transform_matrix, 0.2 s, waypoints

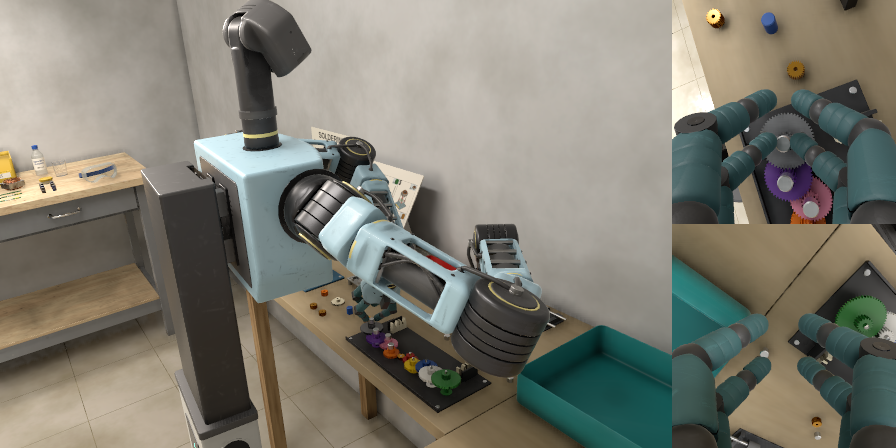R 356 -258 112, 0 0 -100, -71 70 0, 20, tips 19 -19 131, 19 18 131, -19 18 131, -19 -18 131. L 285 74 69, 1 56 -83, 96 -25 -16, 9, tips 19 13 131, 19 -13 131, -19 -13 131, -19 13 131. Base. Camera -250 -930 727, 39 85 -36, 89 -45 -8
right matrix: -0.705 -0.709 0.001 0.356 -0.709 0.705 -0.002 -0.258 0.001 -0.002 -1.000 0.112; gripper: 0.020; thumb: 0.019 -0.019 0.131; index: 0.019 0.018 0.131; middle: -0.019 0.018 0.131; ring: -0.019 -0.018 0.131
left matrix: 0.295 0.956 0.013 0.285 0.787 -0.250 0.564 0.074 0.542 -0.156 -0.826 0.069; gripper: 0.009; thumb: 0.019 0.013 0.131; index: 0.019 -0.013 0.131; middle: -0.019 -0.013 0.131; ring: -0.019 0.013 0.131
base: 0.000 0.000 0.000

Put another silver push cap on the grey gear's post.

right matrix: -0.705 -0.709 0.001 0.356 -0.709 0.705 -0.004 -0.258 0.002 -0.003 -1.000 0.112; thumb: 0.019 -0.018 0.131; middle: -0.019 0.018 0.130
left matrix: 0.294 0.956 0.013 0.285 0.787 -0.250 0.564 0.075 0.542 -0.156 -0.826 0.069; middle: -0.019 -0.009 0.130; ring: -0.019 0.009 0.130
